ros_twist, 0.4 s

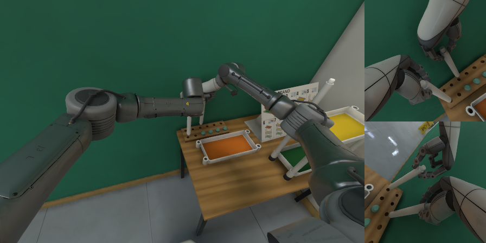R 767 -318 244, 33 -6 -94, 18 98 0, 14, tips 16 36 134, 26 67 135, 6 65 135, -11 44 63. L 710 -215 245, 0 0 -100, -100 9 0, 14, tips 16 -34 134, 26 -66 135, 7 -63 135, -11 -44 65. Base. Head -15 45. Camera 136 -24 775, 68 -18 -71, -26 -97 0

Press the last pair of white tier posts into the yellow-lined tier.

right_twist: {linear: {x: -0.009, y: -0.052, z: 0.213}, angular: {x: 0.00, y: 0.00, z: 0.00}}
right_gripper: {position: 0.001}
right_thumb: {thumb_x: 0.000, thumb_y: 0.000, thumb_z: 0.002}
right_index: {index_x: 0.000, index_y: 0.000, index_z: 0.000}
right_middle: {middle_x: 0.000, middle_y: 0.000, middle_z: 0.000}
right_ring: {ring_x: 0.000, ring_y: 0.007, ring_z: -0.006}
left_twist: {linear: {x: -0.076, y: 0.044, z: 0.202}, angular: {x: 0.00, y: 0.00, z: 0.00}}
left_gripper: {position: 0.000}
left_thumb: {thumb_x: 0.003, thumb_y: -0.015, thumb_z: -0.010}
left_index: {index_x: 0.000, index_y: 0.008, index_z: -0.005}
left_middle: {middle_x: -0.001, middle_y: 0.010, middle_z: -0.008}
left_ring: {ring_x: 0.000, ring_y: -0.002, ring_z: -0.007}
cmd_vel: {linear: {x: 0.000, y: 0.000}, angular: {z: 0.000}}
head: {pan: 0.00, tilt: 0.00}
